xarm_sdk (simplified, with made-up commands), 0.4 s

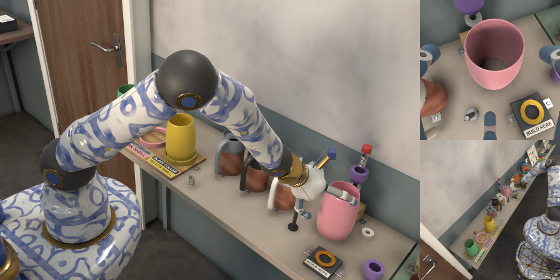R 528 -394 141, 66 -33 -68, -70 -60 -38, 126, tips 0 -71 146, 61 35 146, -61 35 147. Base. Camera -305 -615 853, 67 48 -57, 61 -79 5
arm.set_servo_cartesian([527.6, -393.9, 141.2, -150.6, -38.8, -68.6])
arm.set_gripper_position(752)
arm.move_thumb(0.0, -71.3, 146.2)
arm.move_index(60.8, 35.4, 146.1)
arm.move_middle(-61.2, 35.4, 146.6)
base.move(0.0, 0.0, 0.0)

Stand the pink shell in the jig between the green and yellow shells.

arm.set_servo_cartesian([529.1, -400.0, 140.9, -151.0, -39.2, -69.2])
arm.set_gripper_position(751)
arm.move_index(61.1, 35.5, 146.0)
arm.move_middle(-61.5, 35.7, 146.5)
